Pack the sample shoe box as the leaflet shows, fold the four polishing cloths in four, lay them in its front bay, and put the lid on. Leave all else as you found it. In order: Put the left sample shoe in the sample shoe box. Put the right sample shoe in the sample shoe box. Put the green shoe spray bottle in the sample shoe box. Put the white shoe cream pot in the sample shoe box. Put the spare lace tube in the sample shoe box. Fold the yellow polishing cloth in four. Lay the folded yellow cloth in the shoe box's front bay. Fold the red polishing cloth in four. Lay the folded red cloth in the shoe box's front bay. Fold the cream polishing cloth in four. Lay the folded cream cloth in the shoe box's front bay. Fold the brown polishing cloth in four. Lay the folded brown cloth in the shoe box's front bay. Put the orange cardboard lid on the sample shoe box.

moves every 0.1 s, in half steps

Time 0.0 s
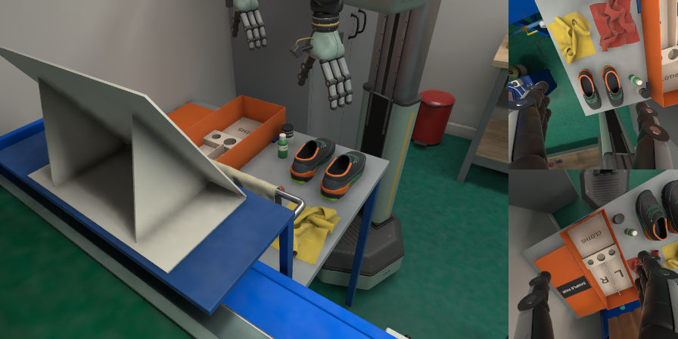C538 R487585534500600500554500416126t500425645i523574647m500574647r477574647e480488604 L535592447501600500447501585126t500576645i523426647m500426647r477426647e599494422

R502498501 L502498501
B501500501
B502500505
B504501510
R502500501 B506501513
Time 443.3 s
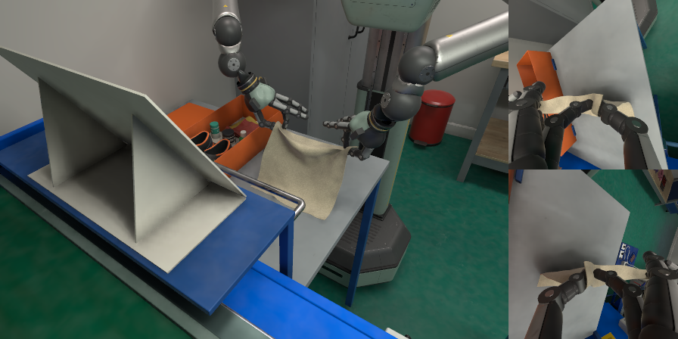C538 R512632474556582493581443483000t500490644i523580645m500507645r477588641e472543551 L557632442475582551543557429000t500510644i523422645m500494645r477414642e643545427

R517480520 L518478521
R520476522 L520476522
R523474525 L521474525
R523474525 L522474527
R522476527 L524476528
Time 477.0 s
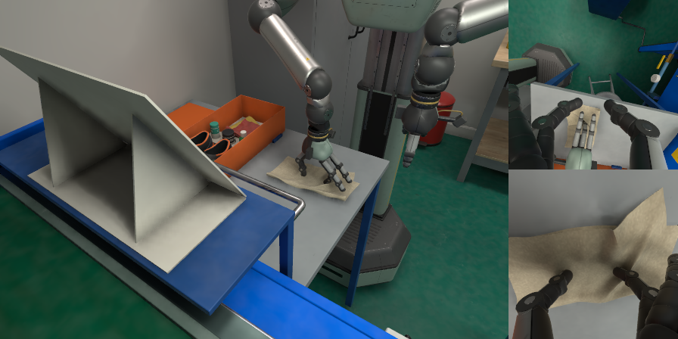C538 R539673462501600499582499443061t500459645i523602629m500538647r477602630e502564516 L591631429500600500455500410032t500526645i523397629m500476647r477399630e658530427

L502504514496514500500
Rt500498500m500501500 L501506521493520501500r500499499
L500510522492524503500t500499500m500501500r500498498
Rt500499500 L500512525491528500500r500499499
Rt500499501 L500512527491530500500t500498499m500502499
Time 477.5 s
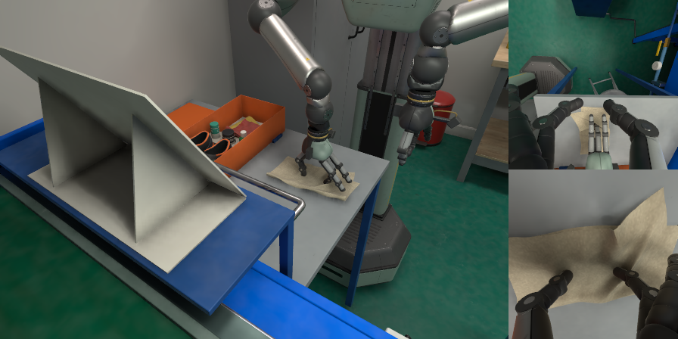C538 R539673462501600499582499443061t500460645i523602629m500538646r477602630e502564516 L592634434499600493437494423030t500525645i523397629m500477647r477399631e658531427

Rm500500501 L499512529490530502500t500494498i500503502m500507498r500500499
Rt500500501 L499514529490530502500t500498500i500500501m500502500r500498498
L497514528490530502500t500499500m500501500
Rm500499500 L495514527492530503500t500496499i500502502m500505499r500498498
Rt500501500 L493514526492528503500t500501500i500499500m500499500r500497497
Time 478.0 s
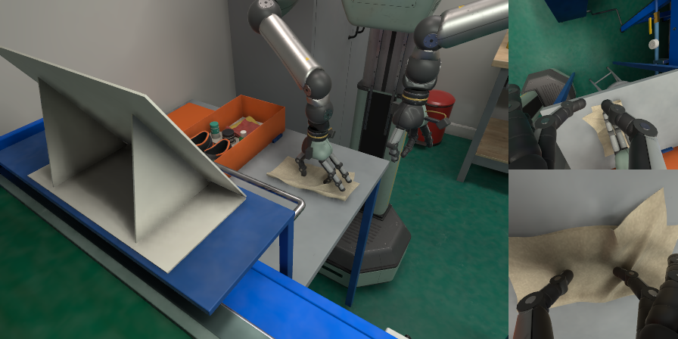C538 R539673462501600499582499443060t500460645i523602629m500538647r477602630e502564516 L591638440494599486418487444020t500520644i523399631m500483645r477401633e656533427

L495516527491528500500t500497499i500501501m500504499r500498498e479504498
Rm500499500 L495516527491530500500t500500501i500498498m500499501r500496496
Rt500501500 L493516526490530502500t500501501i500499499m500499501
Rm500498500 L492518525490530502500t500498499i500501501m500504499r500497497
Rt500501500 L492518525490530502500t500499500i500499500m500500501r500496496
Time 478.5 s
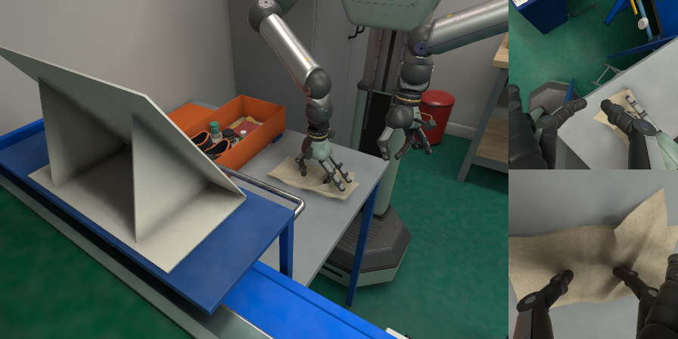C538 R539673462501600499582499443059t500461645i523602629m500537647r477602630e502563516 L589643447488597480406482471018t500520644i523398630m500484646r477402633e651535427

Rt500502500 L492518525490528502500t500500501m500499500
L489516526491528500500t500497500i500501501m500503499r500496496
L488516528489528494500t500500501i500500499m500501500r500495496
L485518528486526493500t500496500i500499499m500503501
L481518528487526491500t500498499m500501500
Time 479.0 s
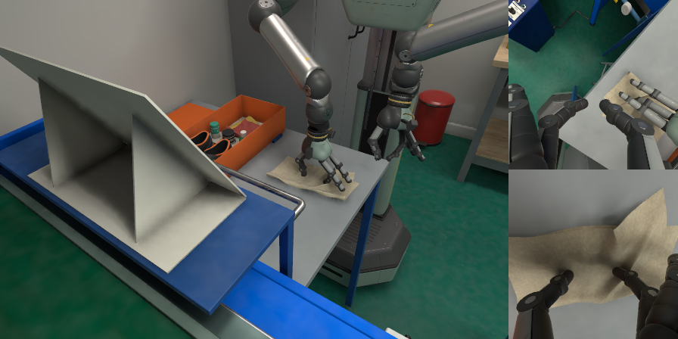C538 R539673462501600499582499443058t500461645i523602629m500537647r477602630e502563516 L586648453485595473401484499015t500518645i523400632m500485646r477400631e641540427

Rt500503500 L480518530487526491500t500494498i500500499m500507498r500500499
L479518532487526491500t500497500i500498498m500502500r500498498e417512516
L481518533485526490500t500501500m500499500r500498498
L479518532485524490500t500498500i500497498m500503499r500498498
L479522532487524491500t500500501i500496496m500500501r500497497
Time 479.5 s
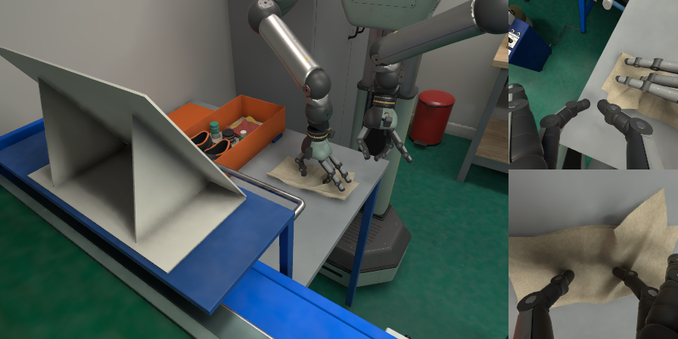C538 R538673462501600499582499443057t500462645i523602629m500537647r477602630e502564516 L580654461486593465403495525009t500515644i523400632m500489645r477401633e618544432

Rm500498499 L478524529485526490500t500497501m500502501
L479524527485526490500t500496500m500502501
L481526524485526490500t500495500m500504500
L484528521487526491500t500495500m500504500
Rm500501501 L486530518487524491500t500496500m500504500
